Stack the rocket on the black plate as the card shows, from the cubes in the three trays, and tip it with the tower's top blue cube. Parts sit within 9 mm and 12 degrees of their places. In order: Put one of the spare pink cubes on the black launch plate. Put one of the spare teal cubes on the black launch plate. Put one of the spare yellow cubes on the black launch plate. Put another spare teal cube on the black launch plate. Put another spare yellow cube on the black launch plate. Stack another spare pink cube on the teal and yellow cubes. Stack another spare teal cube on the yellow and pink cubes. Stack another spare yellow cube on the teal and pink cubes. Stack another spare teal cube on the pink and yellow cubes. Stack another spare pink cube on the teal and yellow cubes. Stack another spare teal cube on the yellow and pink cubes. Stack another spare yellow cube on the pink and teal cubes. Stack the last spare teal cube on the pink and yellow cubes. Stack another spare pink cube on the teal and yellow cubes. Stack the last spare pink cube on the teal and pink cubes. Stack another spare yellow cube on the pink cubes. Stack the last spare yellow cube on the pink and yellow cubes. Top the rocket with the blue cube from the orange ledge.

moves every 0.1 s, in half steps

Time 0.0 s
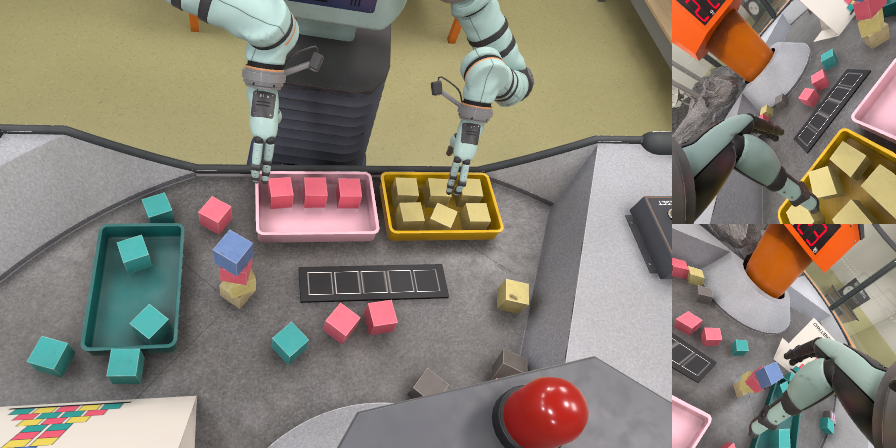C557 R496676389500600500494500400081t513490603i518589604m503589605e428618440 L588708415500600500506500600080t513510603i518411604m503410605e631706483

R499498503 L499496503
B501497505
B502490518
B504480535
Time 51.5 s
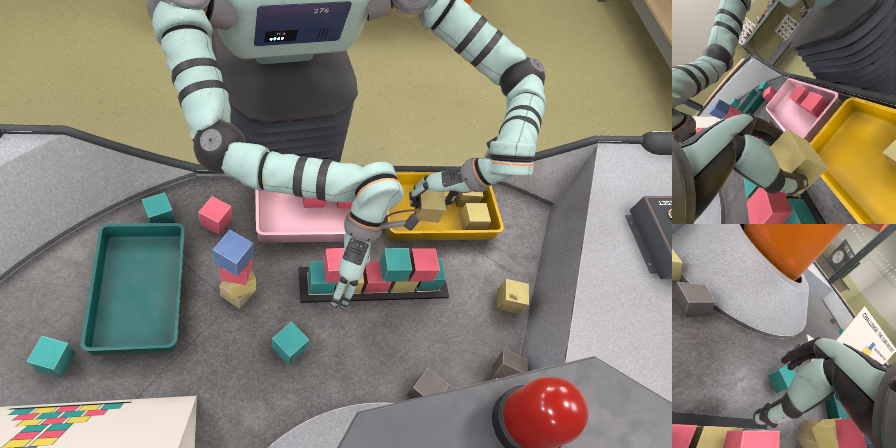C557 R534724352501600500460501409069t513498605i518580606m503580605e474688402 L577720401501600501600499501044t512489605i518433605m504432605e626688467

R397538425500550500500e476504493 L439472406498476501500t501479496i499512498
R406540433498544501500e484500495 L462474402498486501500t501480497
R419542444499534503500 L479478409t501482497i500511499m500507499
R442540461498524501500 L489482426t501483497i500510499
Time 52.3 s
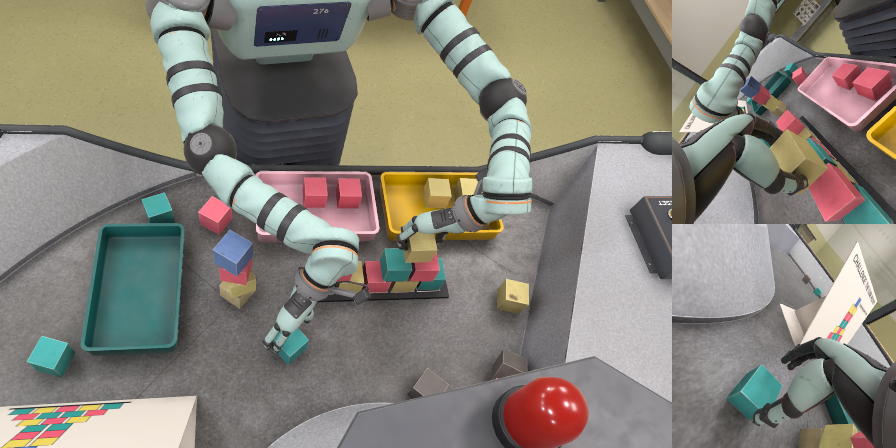C557 R512738336500600500430500429069t513498605i518580606m503580605e470689401 L570714375500600501600500509045t512490605i518432605m503432606e609684444

Lm500506499
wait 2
R498496505
R499496507
hold
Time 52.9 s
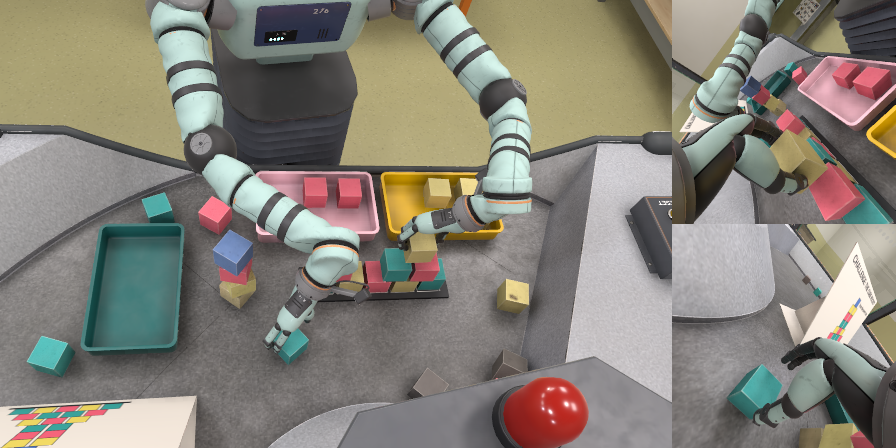C557 R512738336500600500430500428069t513498605i518580606m503580605e470689401 L570714375500600500600500509045t512490605i518432605m503432606e609684444

hold
hold
R497516504500502500500 L499514503498502501500
R497534504500504500500 L499532503496502500500
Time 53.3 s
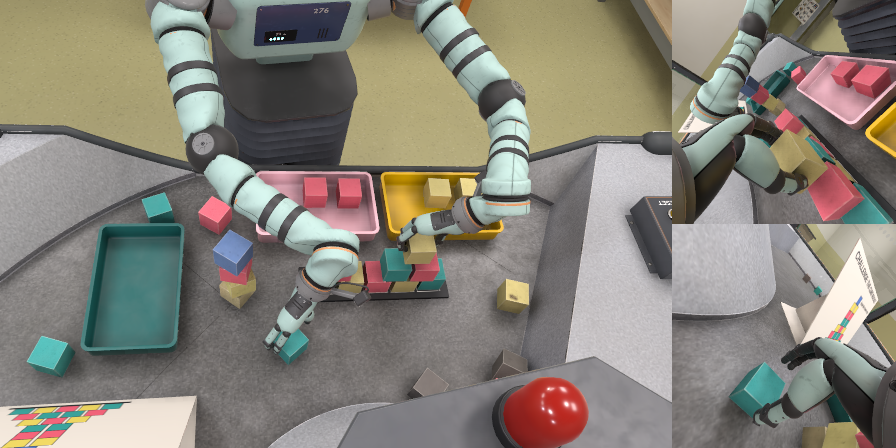C557 R512740336500600500430500429069t513498605i518580606m503580605e471690402 L570716375500600500600500509045t512490605i518432605m503432606e609685444

R497542504 L499534503
R497540504t500502500i500498500m501497500 L497526504
R497526504t500504500i500496500m501495500 L496514502
R496510505t500507500i500494500m500493500 Lt501488499i500507500m500505499
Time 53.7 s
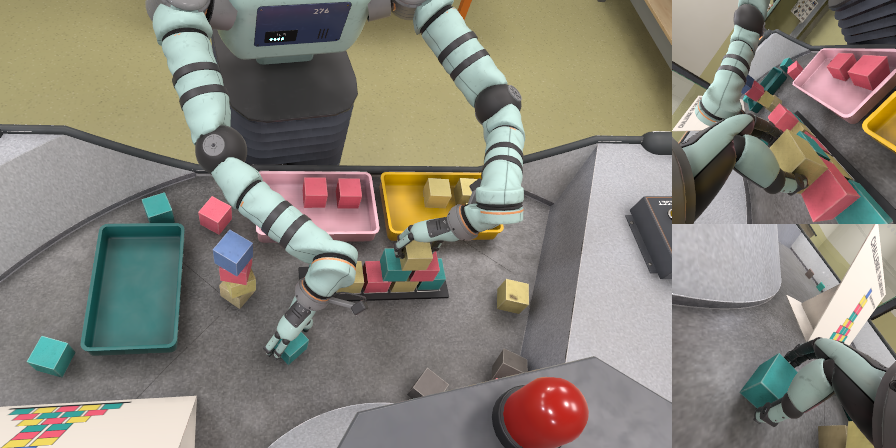C557 R513749336500600500429500430062t513501605i518577606m504576605e475692404 L570722375500600499600500509045t513490605i518432605m503432606e609688445

R496502505t499511500i500490500m500489500 L497498504t500496500i500502500m500502500
Rt499510500i500491500m500495500 Lt500501500i500499500m500499500
Rt500503500i500496500m500495500 Lt500501500m500498500
Rt500499500i500501500m500499500 Lt500501500i500498500m500498500
Rt501515498i500490499m500494499 Lt500502500i500498500m500498500
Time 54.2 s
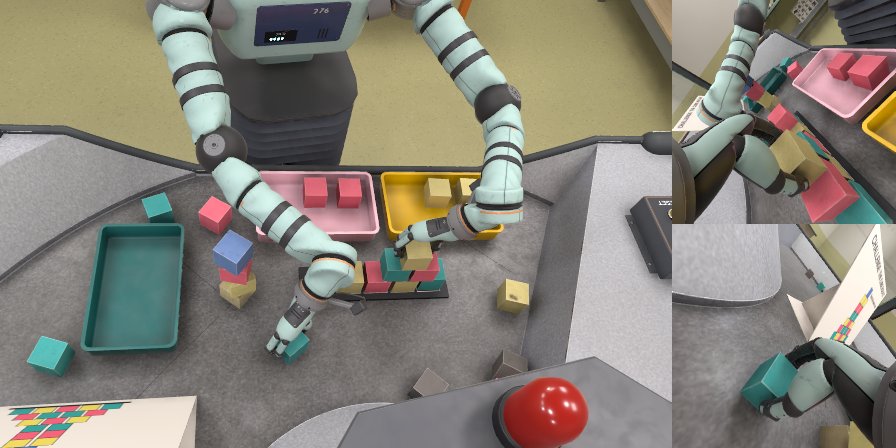C557 R512749336500600500429500430048t513508605i518569606m504569605e475692404 L570722375500600499600500509048t512492605i518431605m503430606e609689445

Rt502532493i500480496m500489498 Lt500505500i500495500m500495500
Rt504542486i499473493m500485496 Lt500506500i500494500m500493500
Rt503536489i499477494m500487496
Rt503532491i499478495m500486497
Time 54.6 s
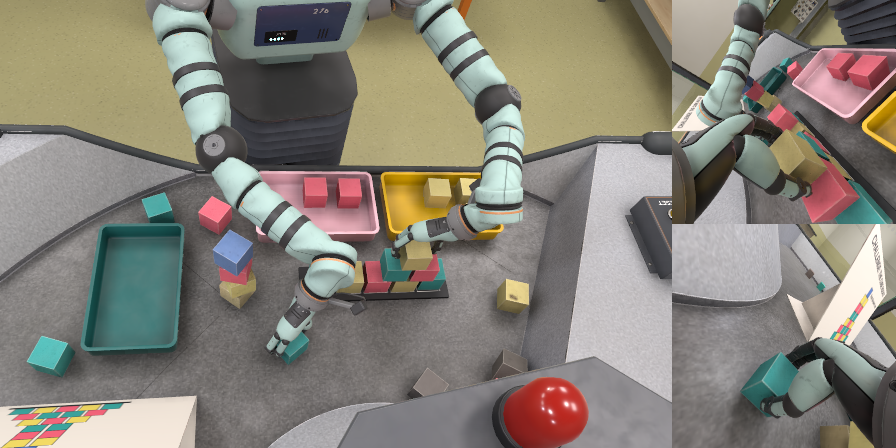C557 R512749336500600500429500430043t513511605i517567605m503567605e475692404 L570722375500600499600500509061t512498605i518424606m503423606e609689446

R497492506t502525494i500482497m500489498 L498494501
R497480506t501518497i500487498m501492499 L498480501
R497466504500498500500t501514498i500491499m501493499 L497462504
R498442505500488500500t500511499i500493499m500495499 L492440511497500499500
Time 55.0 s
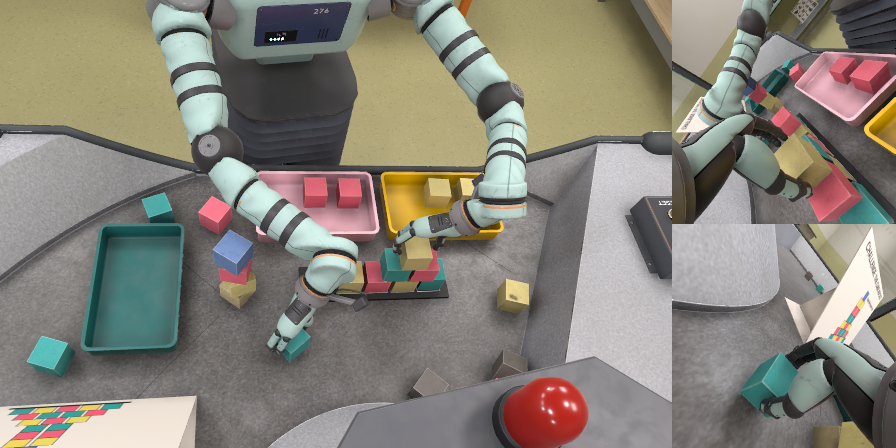C557 R513744336500600500430500428045t513510604i518567605m504567605e473692403 L570717376500600498600500509062t512498605i518424605m503423606e609687445

R504424511501476497500t500508499i500495499m500496499 L479428523496500500500
R515418524500460500500t500507500i500496500e453484480 L450450550493500499500
R529418536500446500500t500510499i500494499 L424486578491500500500
R540428548500440500500t501516498i500491499m500494499 L417520589491500500500e516546537
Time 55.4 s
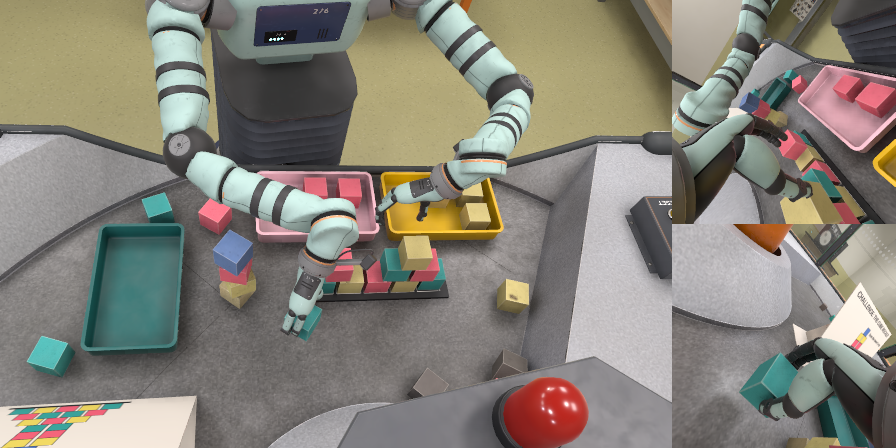C557 R518727342500600499458499409045t513509604i518567605m503567605e462689399 L558710388501600492600500509062t512498605i518424605m503423606e615685450

R549442555502438499500t501523496i500487498m500492498 L417542589491500500500e506558536
R558456564503438501500 L418552587491500500500e500560532
R565462569502442499500t501521497 L418558587489500501500e491562530
R571466575502456499500t501519498i499489499 L419560586488500500500e483566528
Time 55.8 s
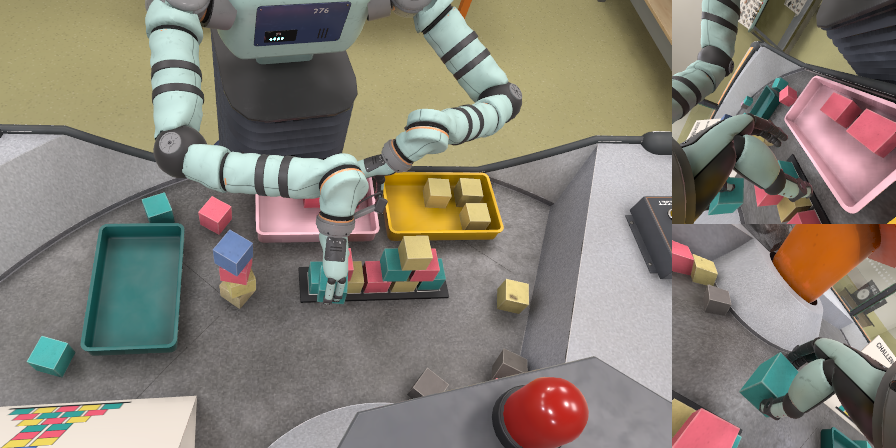C557 R531718355500600500500500400044t513510604i518567605m503567605e458688398 L540722406502599483600500509062t512498605i518424605m503423606e616698458

R574472580500472500500t501518498m500493499 L421558585490500499500e475566525
R572482577500486500500t501517498i500490499 L427554579491500500500
R563492568t501516498i500491499m500494499 L435548568494500501500
R546504550t501515498 L448536554496500500500
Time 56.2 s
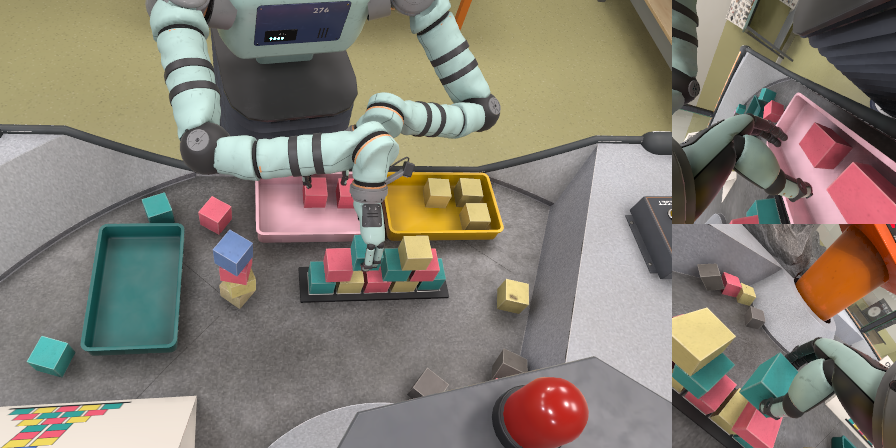C557 R546716371500600500509500400045t513509605i518567605m503567605e469687400 L525734422502597477599500510062t512498605i518424605m503423606e610711463

R527516533502500499500t501514498i500492499 L462524539
R511512517 L479512521498500501500
Rt500515498
Rt501516498i499491499
